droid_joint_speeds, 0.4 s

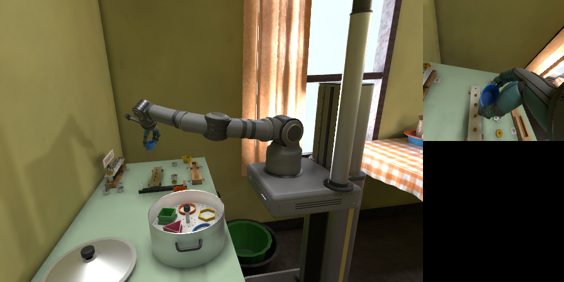R joints -12 83 -96 50 52 77 91, 588 -272 194, 29 -18 -94, -53 -85 0, 52, tips 13 7 105, 18 72 105, 4 72 105. Torso joints 577. Base. Camera 437 776 493, -13 -95 -29, -99 14 -4

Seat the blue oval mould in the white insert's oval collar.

[0.00, 0.00, 0.00, 0.00, 0.00, 0.00, 0.00, 0.54, 0.000, 0.000, 0.000, 0.000, 0.000, 0.000, 0.000, 0.000, 0.000, 0.000, -0.081, 0.000, 0.000]
